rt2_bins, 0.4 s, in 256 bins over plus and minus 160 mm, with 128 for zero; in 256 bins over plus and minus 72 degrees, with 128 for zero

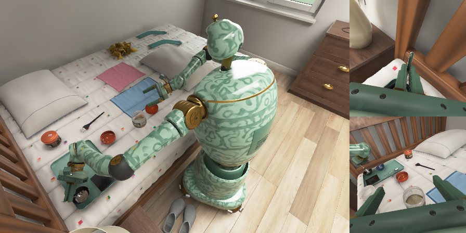R 502 213 211, 35 88 -32, 93 -37 0, 110. L 288 783 121, -55 65 -53, 76 64 0, 7. Base. Camera -158 587 923, 48 -44 -76, -65 -76 2

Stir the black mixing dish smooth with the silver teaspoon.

0 128 128 128 128 128 128 0 124 133 129 119 121 128 255 128 128 128
